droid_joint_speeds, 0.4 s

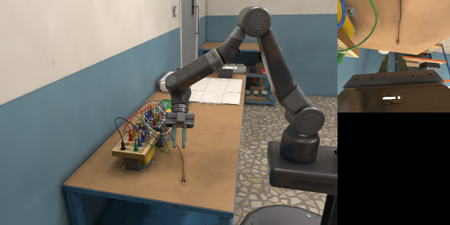R joints -13 38 82 48 67 62, 519 222 111, -13 67 -73, -95 -28 -9, 23. Torso joints 322. Base. Camera 294 1139 628, 25 -89 -38, -96 -26 -3

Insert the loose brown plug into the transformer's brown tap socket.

[0.07, 0.19, 0.14, 0.35, -0.05, -0.14, 0.79, 0.000, 0.000, 0.000, 0.000]
